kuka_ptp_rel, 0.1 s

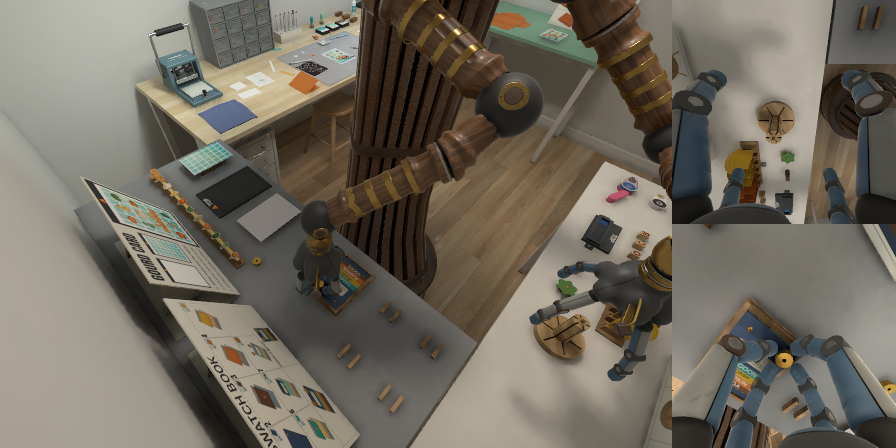R joints -46 77 132 114 -56 -60 55, 486 -291 39, 0 0 -100, -74 -68 0, 32, tips 0 -26 179, 26 0 178, 0 26 178, -26 -1 178. L joints 55 54 -82 102 56 -103 130, 661 284 213, 0 0 -100, 0 -100 0, 195, tips 0 110 179, 110 0 179, 0 -110 179, -110 0 179. Torso joints 505. Base. Camera 927 -275 859, -62 3 -78, 1 100 3

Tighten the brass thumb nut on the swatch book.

R: PTP_REL {A1 -1.61, A2 -2.06, A3 -1.42, A4 -0.05, A5 0.86, A6 -2.49, A7 -8.32}
R: GRIP(32.5)
